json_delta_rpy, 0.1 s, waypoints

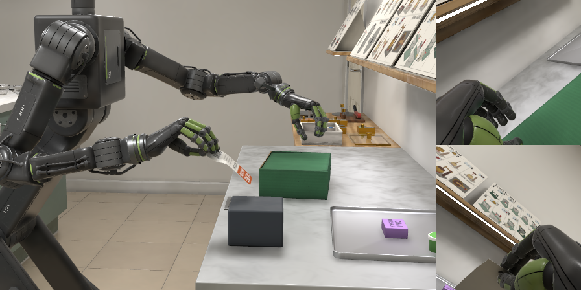R 416 -383 174, 90 0 -43, 43 1 90, 0, tips 15 41 124, 21 52 125, 4 52 125, -12 49 121, -27 49 110. L 642 111 138, 21 -35 -91, -87 36 -34, 24, tips 15 -27 124, 21 -66 125, 4 -67 125, -13 -67 122, -28 -69 110. Base. Camera 571 -1745 415, -10 98 -17, 99 10 0

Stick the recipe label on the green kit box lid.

{"right": {"position": {"x": 21.6, "y": 55.3, "z": 0.3}, "rotation": {"roll": -0.2, "pitch": 1.0, "yaw": 0.6}, "grip": 0.01, "thumb": {"thumb_x": 1.0, "thumb_y": 10.2, "thumb_z": -3.5}, "index": {"index_x": -0.5, "index_y": -7.1, "index_z": -2.5}, "middle": {"middle_x": 0.2, "middle_y": -2.3, "middle_z": -1.0}, "ring": {"ring_x": 0.6, "ring_y": -0.9, "ring_z": 0.0}, "little": {"little_x": 0.0, "little_y": -0.1, "little_z": 0.0}}, "left": {"position": {"x": 0.3, "y": 0.4, "z": -0.2}, "rotation": {"roll": -0.1, "pitch": -0.2, "yaw": 0.5}, "thumb": {"thumb_x": 0.1, "thumb_y": 0.3, "thumb_z": 0.1}, "index": {"index_x": 0.0, "index_y": -0.2, "index_z": 0.0}, "middle": {"middle_x": 0.0, "middle_y": -0.1, "middle_z": 0.0}, "ring": {"ring_x": 0.3, "ring_y": -0.2, "ring_z": 0.0}, "little": {"little_x": 0.0, "little_y": 0.2, "little_z": 0.0}}, "base": {"forward": -0.3, "left": 0.0, "turn_left": 0.0}}
